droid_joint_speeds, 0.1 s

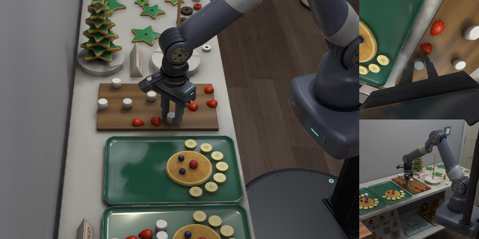R joints 5 44 83 0 53 -35, 540 -46 33, -1 0 -100, 50 -87 0, 33. Torso joints 505. Base. Camera 987 1022 1081, -30 -68 -68, -93 36 5

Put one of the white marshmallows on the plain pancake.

[0.05, 0.00, 0.00, 0.10, 0.01, -0.12, 0.79, 0.000, 0.000, 0.000, 0.00]
